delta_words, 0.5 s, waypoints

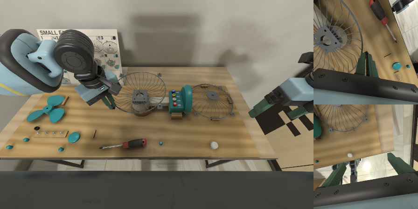R 351 290 172, 0 100 1, 100 0 -3, 110. L -172 345 244, 4 100 2, -71 4 -70, 5. Base. Head 0 55. Camera 516, 0 82 58, 100 0 0

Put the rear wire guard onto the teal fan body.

R right 0 L right 1 down 7 away 1 tipaway 0 close 5 B500500500
